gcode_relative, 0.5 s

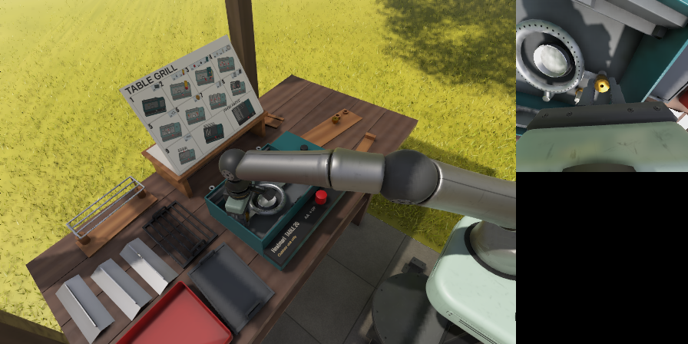R 627 358 72, 0 0 -100, -42 91 0, 26. Base. Camera 258 635 775, 48 -46 -75, -74 -67 -7

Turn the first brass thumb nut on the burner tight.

G91 G1 X0.3 Y-0.3 Z-0.1 A0.0 B0.1 C-0.4 S40.7
